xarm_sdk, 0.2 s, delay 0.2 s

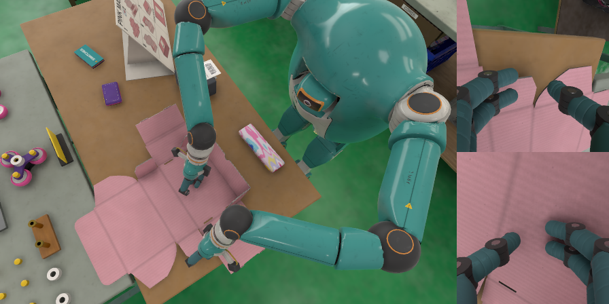R 577 11 825, 31 15 -94, -84 -43 -34, 24, tips 0 -21 145, 12 20 146, -12 20 146. L 654 211 871, 42 1 -91, 90 4 42, 29, tips 0 23 145, 12 -23 147, -12 -23 146. Base. Camera 653 271 1678, -26 -32 -91, -84 54 5
right.set_servo_cartesian([576.9, 10.8, 824.8, -160.1, -0.3, -63.0])
right.set_gripper_position(165)
right.move_thumb(0.0, -21.3, 145.3)
right.move_index(11.5, 20.3, 146.4)
right.move_middle(-11.5, 20.1, 146.3)
left.set_servo_cartesian([653.9, 210.6, 871.1, 154.9, 0.3, 92.6])
left.set_gripper_position(196)
left.move_thumb(0.0, 23.5, 145.3)
left.move_index(11.5, -22.7, 146.8)
left.move_middle(-11.5, -22.8, 146.3)
base.move(0.0, 0.0, 0.0)

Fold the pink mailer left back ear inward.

right.set_servo_cartesian([575.8, 9.1, 808.6, -160.4, -0.4, -63.0])
right.set_gripper_position(267)
right.move_thumb(0.0, -21.6, 145.8)
right.move_index(11.5, 33.3, 150.0)
right.move_middle(-11.5, 37.1, 149.9)
left.set_servo_cartesian([658.4, 236.2, 849.3, 158.5, 13.6, 89.9])
left.set_gripper_position(200)
left.move_thumb(0.0, 23.1, 145.0)
left.move_index(11.5, -22.5, 146.6)
left.move_middle(-11.5, -22.9, 146.7)
base.move(0.1, 0.0, 0.0)
